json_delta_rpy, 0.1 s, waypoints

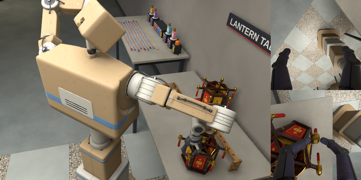R 203 -474 201, -1 0 -100, -58 82 0, 23, tips 0 -21 146, 0 19 147. L 352 280 544, 0 0 -100, 0 -100 0, 126, tips 0 75 146, 0 -74 147. Base. Camera -601 -575 1231, 68 39 -62, 52 -86 2

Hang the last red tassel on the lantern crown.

{"right": {"position": {"x": -0.3, "y": 0.0, "z": 7.4}, "rotation": {"roll": 0.2, "pitch": -0.1, "yaw": 0.3}, "grip": 0.31, "thumb": {"thumb_x": 0.0, "thumb_y": -7.8, "thumb_z": 0.1}, "index": {"index_x": 0.0, "index_y": 9.4, "index_z": 0.1}}, "left": {"position": {"x": -0.4, "y": 0.1, "z": 0.1}, "rotation": {"roll": -0.1, "pitch": -0.1, "yaw": 0.0}}, "base": {"forward": -1.2, "left": 0.5, "turn_left": -0.1}}
